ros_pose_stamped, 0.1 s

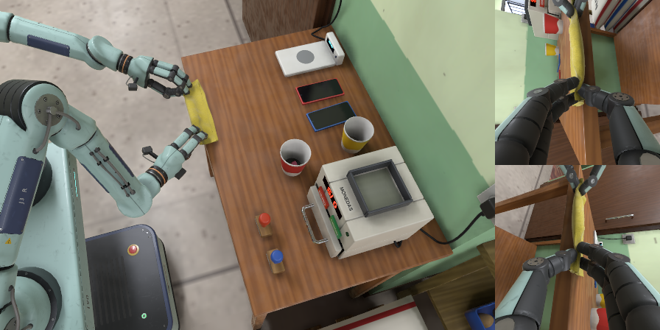R 532 218 874, 72 64 -26, 34 0 94, 0, tips 0 -10 177, 15 8 179, -15 9 178. L 531 406 874, 81 -50 -29, -34 0 -94, 0, tips 0 11 177, 15 -5 179, -15 -6 178. Camera 497 -402 1878, 13 43 -89, 96 -28 1
right_pose: {position: {x: 0.5316, y: 0.2180, z: 0.8742}, orientation: {x: 0.404, y: 0.685, z: 0.578, w: 0.182}}
right_gripper: {position: 0.0000}
right_thumb: {thumb_x: 0.0000, thumb_y: -0.0096, thumb_z: 0.1774}
right_index: {index_x: 0.0152, index_y: 0.0080, index_z: 0.1785}
right_middle: {middle_x: -0.0152, middle_y: 0.0088, middle_z: 0.1784}
left_pose: {position: {x: 0.5307, y: 0.4059, z: 0.8740}, orientation: {x: -0.455, y: 0.663, z: -0.544, w: 0.241}}
left_gripper: {position: 0.0000}
left_thumb: {thumb_x: 0.0000, thumb_y: 0.0113, thumb_z: 0.1766}
left_index: {index_x: 0.0152, index_y: -0.0052, index_z: 0.1791}
left_middle: {middle_x: -0.0152, middle_y: -0.0063, middle_z: 0.1778}

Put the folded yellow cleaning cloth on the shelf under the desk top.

right_pose: {position: {x: 0.5276, y: 0.2174, z: 0.8759}, orientation: {x: 0.410, y: 0.687, z: 0.574, w: 0.176}}
right_thumb: {thumb_x: 0.0000, thumb_y: 0.0146, thumb_z: 0.1640}
right_index: {index_x: 0.0152, index_y: -0.0103, index_z: 0.1693}
right_middle: {middle_x: -0.0152, middle_y: -0.0102, middle_z: 0.1695}
left_pose: {position: {x: 0.5270, y: 0.4061, z: 0.8756}, orientation: {x: -0.459, y: 0.666, z: -0.539, w: 0.237}}
left_thumb: {thumb_x: 0.0000, thumb_y: -0.0120, thumb_z: 0.1648}
left_index: {index_x: 0.0152, index_y: 0.0150, index_z: 0.1688}
left_middle: {middle_x: -0.0152, middle_y: 0.0094, middle_z: 0.1697}
